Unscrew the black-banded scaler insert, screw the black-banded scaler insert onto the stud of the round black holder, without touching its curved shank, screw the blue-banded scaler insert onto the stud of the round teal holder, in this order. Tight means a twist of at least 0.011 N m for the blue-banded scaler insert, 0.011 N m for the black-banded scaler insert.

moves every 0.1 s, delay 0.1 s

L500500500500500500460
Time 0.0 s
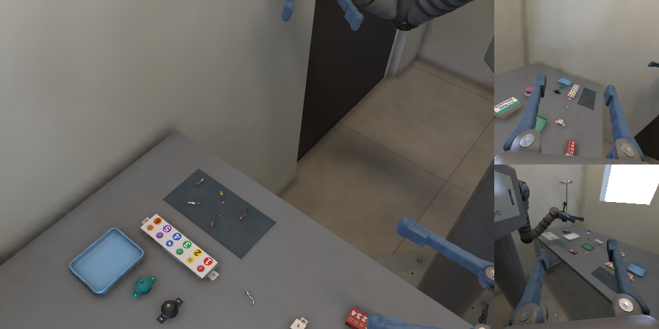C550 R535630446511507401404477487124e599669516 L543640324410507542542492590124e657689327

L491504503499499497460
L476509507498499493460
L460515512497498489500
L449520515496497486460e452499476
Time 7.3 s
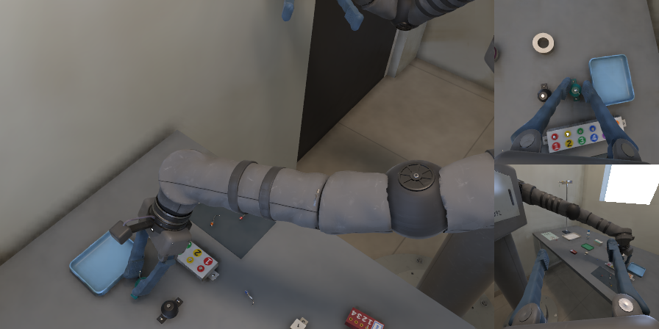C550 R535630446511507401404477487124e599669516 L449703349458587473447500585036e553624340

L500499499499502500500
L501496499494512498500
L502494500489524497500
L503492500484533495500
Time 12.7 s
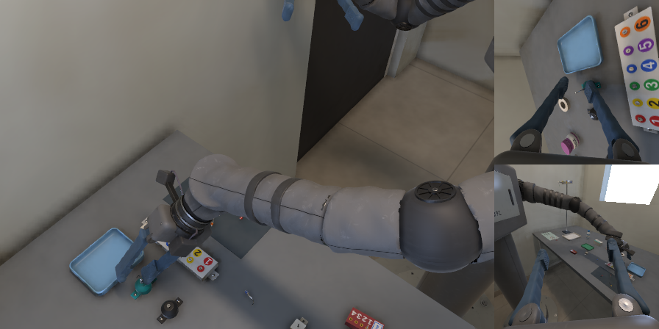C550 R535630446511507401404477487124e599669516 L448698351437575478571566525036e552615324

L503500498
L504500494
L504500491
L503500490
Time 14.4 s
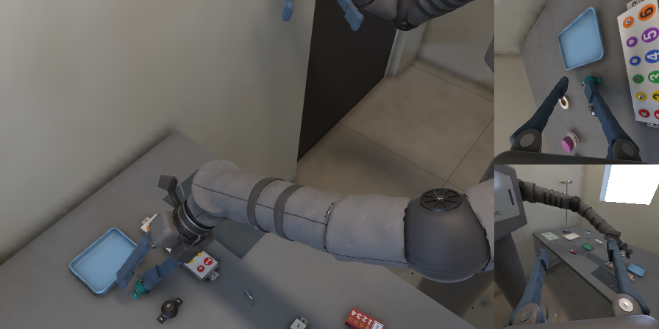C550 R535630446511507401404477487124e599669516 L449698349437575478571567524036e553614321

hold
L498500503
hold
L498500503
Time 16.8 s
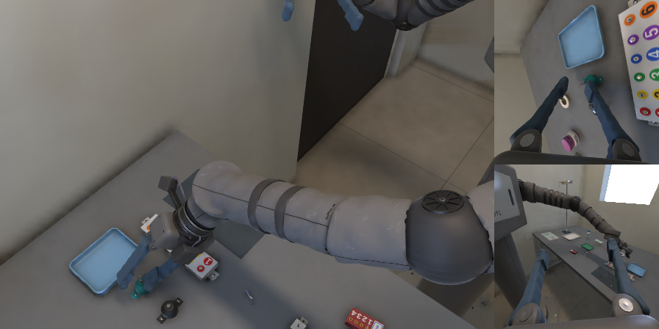C550 R535630446511507401404477487124e599669516 L449698348437575478571567524036e553614321

L497500507
L497500506
L497500506
L497500506
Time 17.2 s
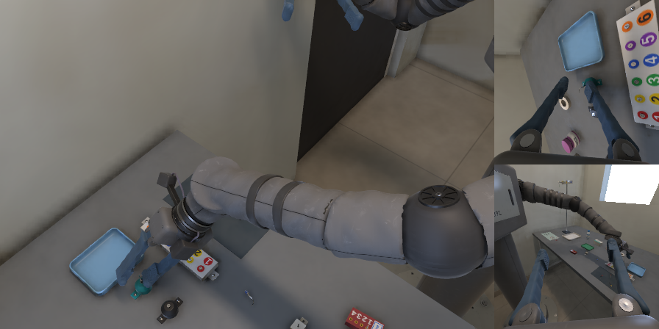C550 R535630446511507401404477487124e599669516 L448698350437575478571566524036e553614323

L497500505
hold
hold
hold
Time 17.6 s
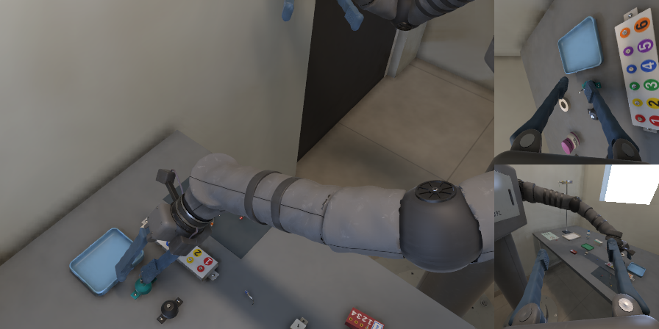C550 R535630446511507401404477487124e599669516 L448698351437575478571566524036e552614324

L500500501
L502500501
L504500497
L505501492
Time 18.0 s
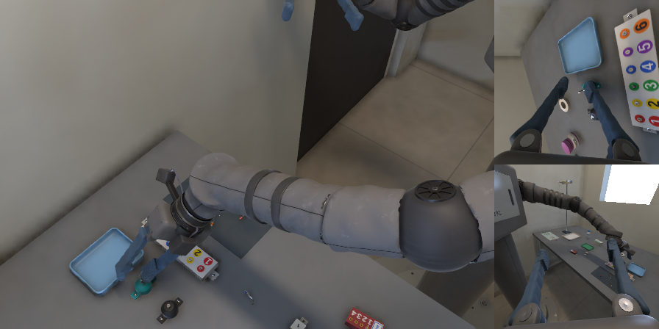C550 R535630446511507401404477487124e599669516 L448698352437575478570567524036e552614323

L505501488
L504501488
L501500491
L498500495
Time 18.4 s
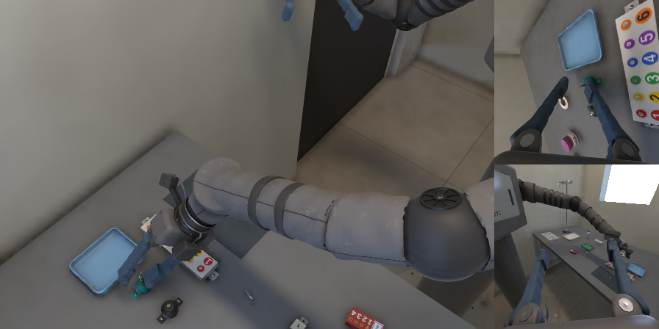C550 R535630446511507401404477487124e599669516 L449698348437574478570567524036e553613320

L496499502
L496500508
L495500512
L495500513
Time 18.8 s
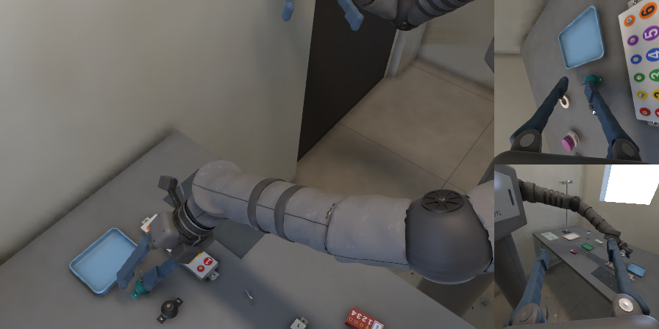C550 R535630446511507401404477487124e599669516 L449698349437575478571567524036e553614322

L497500510
L500500506
L503501498
L505500492
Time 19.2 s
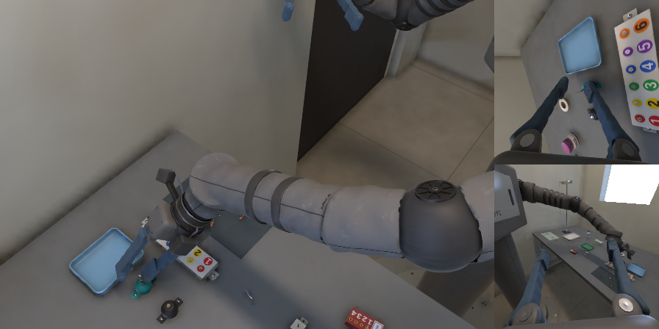C550 R535630446511507401404477487124e599669516 L448698352437575478571567524036e552614324

L505500488
L504500488
L501500490
L498500495
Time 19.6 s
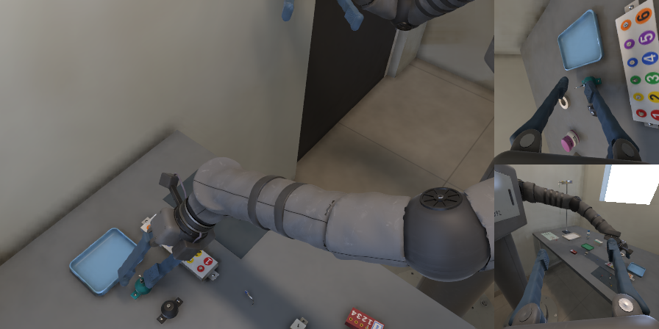C550 R535630446511507401404477487124e599669516 L449698348437574478570567524036e553613320

L496500502
L496500508
L495500512
L495501513
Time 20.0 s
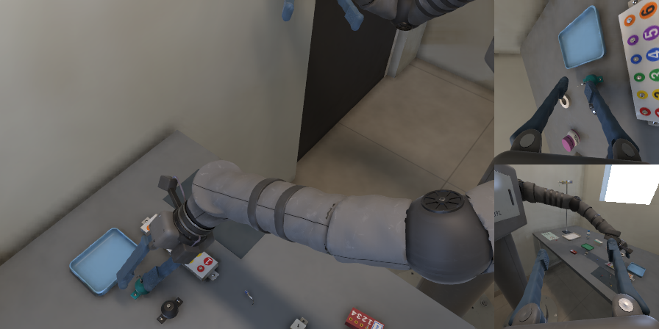C550 R535630446511507401404477487124e599669516 L449698349437575478571567524036e553614322

L497500510
L500501506
L503500499
L505500493
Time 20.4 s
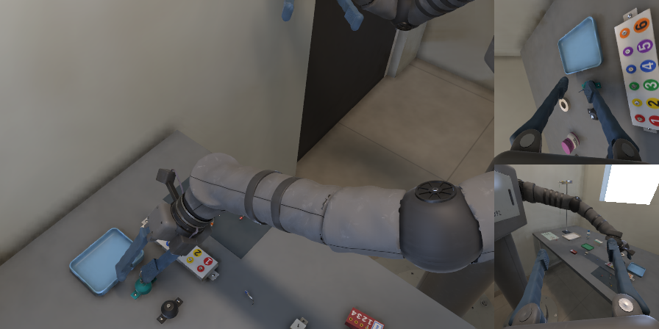C550 R535630446511507401404477487124e599669516 L448698352437575478571567524036e552614324

L505500488
L504500488
L501500490
L498500495
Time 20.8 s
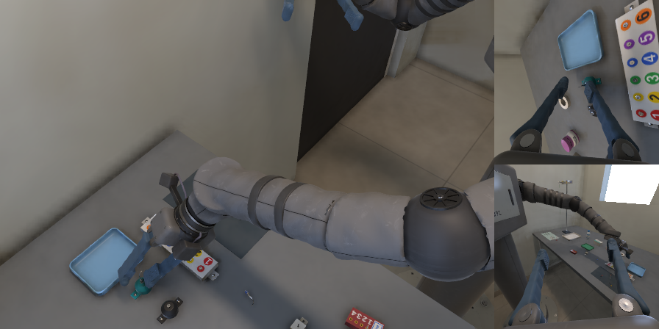C550 R535630446511507401404477487124e599669516 L449698348437574478570567524036e553613320

L496500502
L496500508
L495500512
L495500513
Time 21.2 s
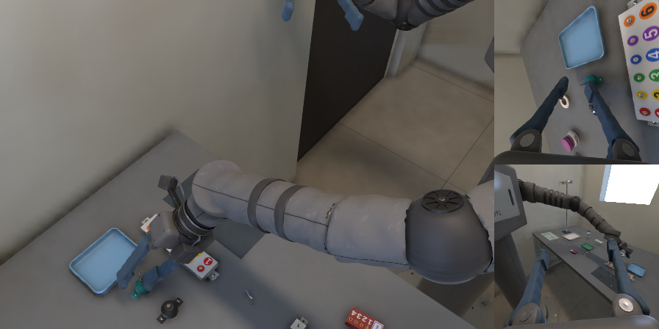C550 R535630446511507401404477487124e599669516 L448698349437575478571567524036e553614322

L497501510
L500501506
L503500498
L505500492
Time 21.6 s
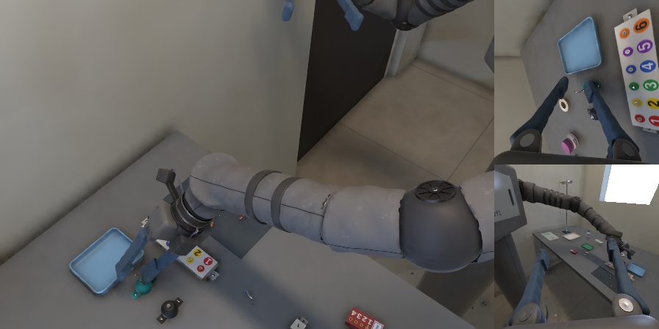C550 R535630446511507401404477487124e599669516 L448698352437575478571567524036e552614324

L505500488
L504500488
L501500490
L498500495
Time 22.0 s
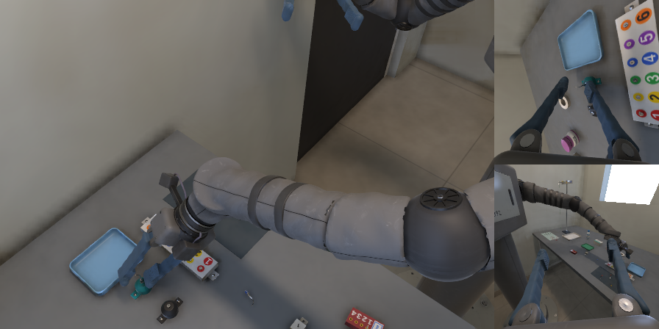C550 R535630446511507401404477487124e599669516 L449698348437574478570567524036e553613320

L496500502
L496500508
L495500512
L494500513
